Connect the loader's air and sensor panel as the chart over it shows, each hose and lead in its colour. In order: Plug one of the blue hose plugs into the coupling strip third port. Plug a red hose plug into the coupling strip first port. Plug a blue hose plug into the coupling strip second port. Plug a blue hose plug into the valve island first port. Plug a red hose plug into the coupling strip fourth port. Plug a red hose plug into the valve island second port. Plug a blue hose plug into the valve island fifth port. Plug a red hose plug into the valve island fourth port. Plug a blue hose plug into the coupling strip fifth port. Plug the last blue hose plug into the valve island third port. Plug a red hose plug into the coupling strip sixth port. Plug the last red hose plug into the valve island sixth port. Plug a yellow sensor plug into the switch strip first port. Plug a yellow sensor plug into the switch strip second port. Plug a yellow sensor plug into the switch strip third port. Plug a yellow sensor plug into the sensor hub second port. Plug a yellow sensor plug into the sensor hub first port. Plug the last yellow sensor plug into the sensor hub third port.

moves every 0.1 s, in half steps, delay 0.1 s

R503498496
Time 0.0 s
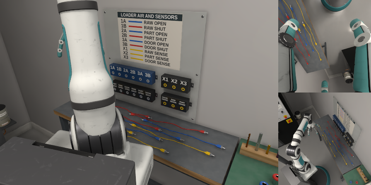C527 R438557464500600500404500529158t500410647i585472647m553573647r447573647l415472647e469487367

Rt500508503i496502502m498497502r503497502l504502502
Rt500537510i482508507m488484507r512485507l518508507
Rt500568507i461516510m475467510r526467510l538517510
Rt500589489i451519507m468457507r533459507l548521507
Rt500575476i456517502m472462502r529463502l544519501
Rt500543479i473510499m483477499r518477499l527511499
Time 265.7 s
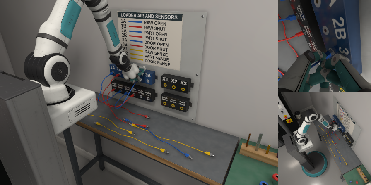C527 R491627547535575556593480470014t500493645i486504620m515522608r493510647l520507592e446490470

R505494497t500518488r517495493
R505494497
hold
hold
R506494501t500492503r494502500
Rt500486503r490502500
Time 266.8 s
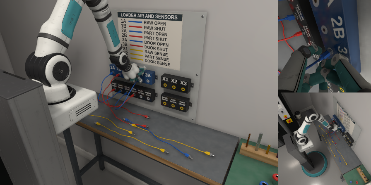C527 R491627547535574557593479470029t500477648i486504620m515522608r488512647l520507592e446490470

Rt500510495
Rt500506496r501499500
hold
hold
R497490492
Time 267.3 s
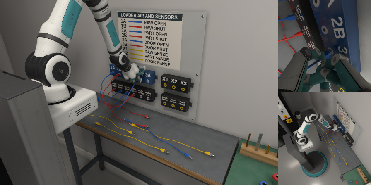C527 R491627547535574557593479470019t500489642i486504620m515522608r491511646l520507592e446490470

R496482485
R500484470500498500500t500500501
R509494453502498500500t500499501
R519520438502498498500t500499501
R528546431504496499500t500498502
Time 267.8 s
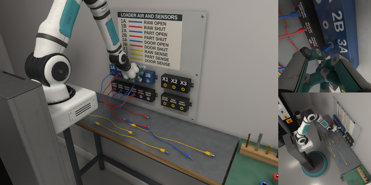C527 R492625539535574558593479470019t500489642i486504620m515522608r491511646l520507592e448487465

R531568430504496499500t500498502
R530578432505496497500
R528582435505496497500t500499501
R526584435507498497500
R526584435507498497500
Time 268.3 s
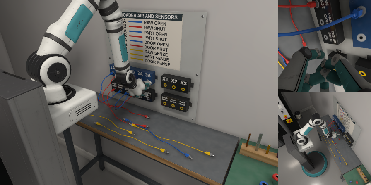C527 R501648520534570563594478473021t500486645i486504620m515522608r491511646l520507592e469503469

R528582435505496497500
R528582435505496497500
R525582437505496497500
R523576443502496498500
R519568450500496500500
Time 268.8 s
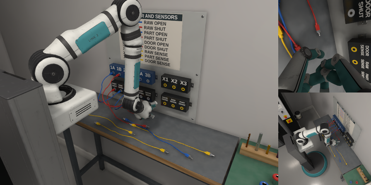C527 R508669504533567567594477476021t500486645i486504620m515522608r491511646l520507592e491527463

R514550462
R508530475
R502512488
hold
hold
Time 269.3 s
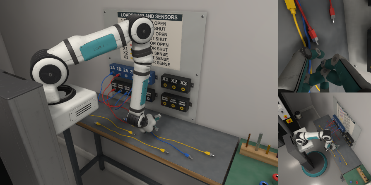C527 R510679497532567567595477477021t500486645i486504620m515522608r491511646l520507592e496535458

hold
hold
R498498500
R498498500500498500500
R498498500
hold
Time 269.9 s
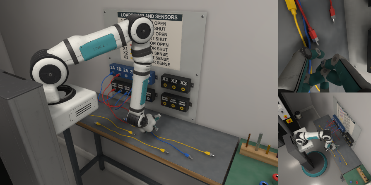C527 R510679497532567567595477478021t500486645i486504620m515522608r491511646l520507592e496535458

hold
R500510502500500498500
R499522504499500496500
R497524508
R495520509499500496500
R490512513
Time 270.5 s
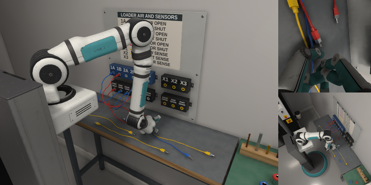C527 R510683499533567567594475478021t500486645i486504620m515522608r491511646l520507592e496540461

R488504514
R493500517
R497498520
R499498518
R500498512
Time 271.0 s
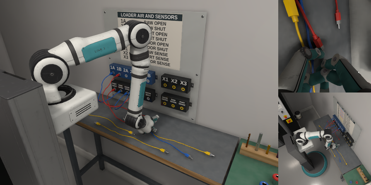C527 R509684504534567566594474478021t500486645i486504620m515522608r491511646l520507592e494541466

R495498495t500501499
R487498478t500500499
R480498473t500499500
R475498478t500499501
R472500486
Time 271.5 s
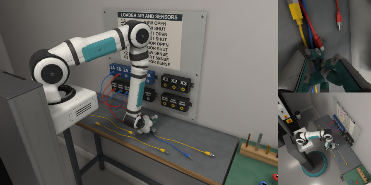C527 R506684501534567566594474478021t500486644i486504620m515522608r491511646l520507592e494542465

R471498490
R477490491
R485482494
R494476499
R502472502
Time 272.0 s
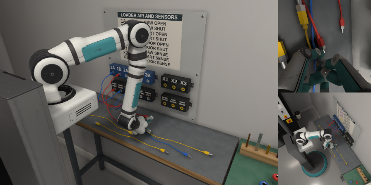C527 R500682499534567566594474478021t500486645i486504620m515522608r491511646l520507592e493539466

R502482500
hold
R500498498
hold
R498498498500502500500
R496498501500512500500
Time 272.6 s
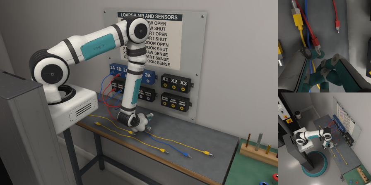C527 R501679499534567566594474478021t500486645i486504620m515522608r491511646l520507592e493537466

R493498505500522500500
R491500507500530500500
R491498507500534500500
R489498506500536500500
R489498508500538498500
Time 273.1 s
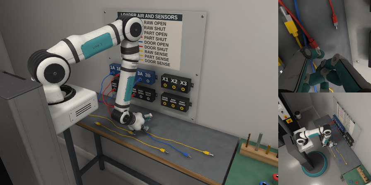C527 R499679501549567556586474456021t500486645i486504620m515522608r491511646l520507592e482537480

R489498508498538500500
R491498507498536500500
R491498507500536498500
R493498509500538500500
R493498509500538500500
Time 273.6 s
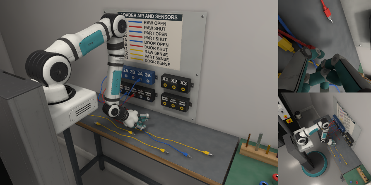C527 R497679503565567536565474429021t500486645i486504620m515522608r491511646l520507592e464536495

R493498507500538500500
R493498509500538500500
R493498509498536500500
R495500509498532500500
R497504510500526500500
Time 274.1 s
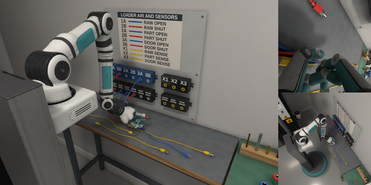C527 R495679505574567509534474410021t500486645i486504620m515522608r491511646l520507592e450535502

R499514508500516500500
R499522508
R499518504
R500510500
hold
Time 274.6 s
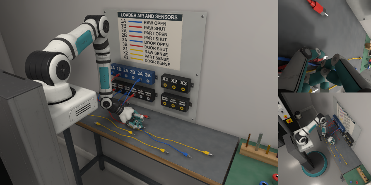C527 R495683507574567503528473408021t500486645i486504620m515522608r491511646l520507592e448539504

hold
R501500496
hold
hold
Rt500503497
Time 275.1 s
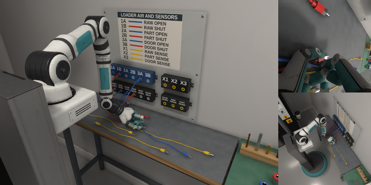C527 R495684507574567503528474408021t500486645i486504620m515522608r491511646l520507592e448540504

Rt500503496
R503498496
Rt500501497r501500500
Rt500499498
Rr502500501
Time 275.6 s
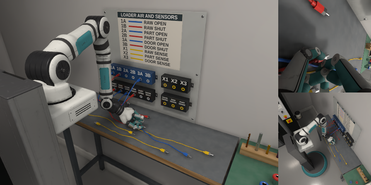C527 R495683507574567503528474408019t500489641i486504620m515522608r491512647l520507592e448540503

Rt500502497r501500500
Rt500504497r499500500
Rr499500499
Rt500505495
Rt500510494r502496500
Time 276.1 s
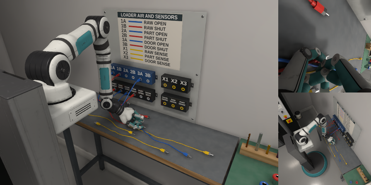C527 R495683507574567503528474408017t500491637i486504620m515522608r492512647l520507592e448540503

Rt500507499r504494499
Rt500503503r504495500
Rt500500504r502497500
Rt500499504
hold
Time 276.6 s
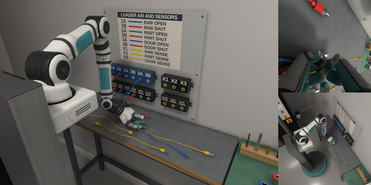C527 R495683507574567503528474408010t500497638i486504620m515522608r494508648l520507592e448540503

Rt500499502
Rt500499502
Rt500499501
Rt500500499
Rt500500497
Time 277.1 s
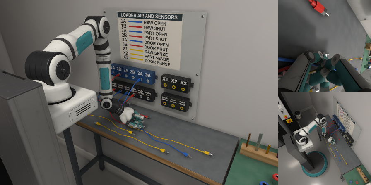C527 R495683507574567503528474408010t500497640i486504620m515522608r494508648l520507592e448540503

Rt500499501
Rt500498503
Rt500498504
R502500500t500499502
R503502505t500502497
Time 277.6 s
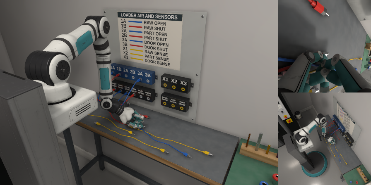C527 R495683507574567503528474408011t500496641i486504620m515522608r494508648l520507592e448540503

R507502507500496500500t500497500
R509502509500492500500t500493501
R511500510500488500500t500492502
R512500512500486500500t500492501r501497498
R512500512502484500500t500496499r502496497
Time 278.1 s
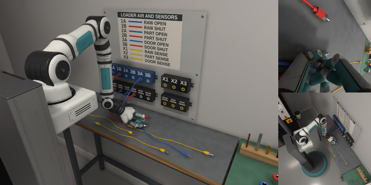C527 R497683510574567509535473410013t500492639i486504620m515522608r495507647l520507592e450540503

R512500512502484500500t500503496r502495497
R509494505500488500500t500511492r502495497
R505484497500492500500t500517488r501497499
R499476492t500508498r500500501
R499474490t500501503r499499500
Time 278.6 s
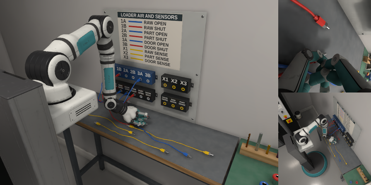C527 R499682512573567516544473414008t500499633i486505620m515522608r496507647l520507592e453537501

R499482490t500498505
Rt500498504r500498499
Rt500498504
Rt500498503
Rt500493502r496505501
Rt500487503r495506501
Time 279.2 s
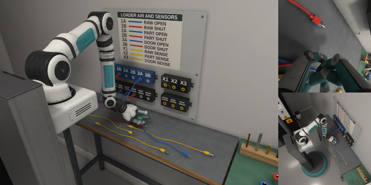C527 R499679511573567516544474414012t500495641i486504620m515522608r494509647l520507592e453535500

Rt500490502r495506501
Rt500495500r495506500
hold
Rt500499500r499502499
hold
